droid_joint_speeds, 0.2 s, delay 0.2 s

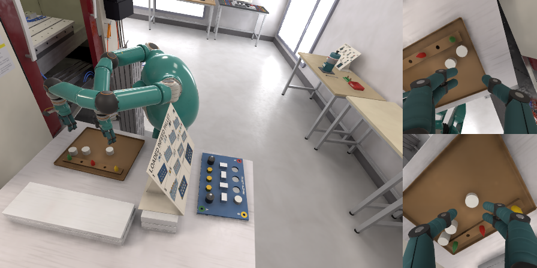R joints 119 -7 -94 56 113 -74 -32, 363 238 115, 0 -1 -100, -41 91 -1, 46, tips 0 -32 145, 12 31 146, -12 31 146. L joints 103 53 -86 82 -78 82 -9, 541 164 174, 0 -1 -100, 53 -85 1, 44, tips 0 31 145, 12 -30 147, -12 -30 147. Torso joints 471. Base. Camera 298 1143 969, -36 -65 -67, -92 35 15

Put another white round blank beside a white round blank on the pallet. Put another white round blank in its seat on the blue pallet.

[-0.16, -0.11, -0.07, -0.14, -0.10, 0.07, -0.04, 0.63, 0.000, 0.000, 0.000, 0.000, 0.000, 0.000, 0.000, 0.000, 0.000, -0.28, -0.05, -0.07, -0.12, -0.15, -0.26, -0.05, 0.65, 0.000, 0.000, 0.000, 0.000, 0.000, 0.000, 0.000, 0.000, 0.000, 0.000, 0.000, 0.000, 0.00]
